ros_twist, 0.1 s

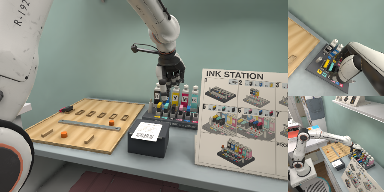R 713 -158 123, -2 -8 -100, 100 -3 -1, 37, tips 21 26 177, 21 106 178, 9 62 103, -14 59 90, -31 57 81. Base. Camera -72 -251 347, 93 23 -28, 24 -97 2

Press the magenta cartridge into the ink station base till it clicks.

twist: {linear: {x: -0.023, y: 0.239, z: 0.024}, angular: {x: -0.35, y: -0.02, z: 0.02}}
gripper: {position: 0.036}
thumb: {thumb_x: 0.000, thumb_y: 0.000, thumb_z: 0.000}
index: {index_x: 0.000, index_y: 0.000, index_z: 0.000}
middle: {middle_x: 0.000, middle_y: 0.000, middle_z: 0.000}
ring: {ring_x: 0.000, ring_y: 0.000, ring_z: 0.000}
little: {little_x: 0.000, little_y: 0.000, little_z: 0.000}
cmd_vel: {linear: {x: 0.000, y: 0.000}, angular: {z: 0.00}}
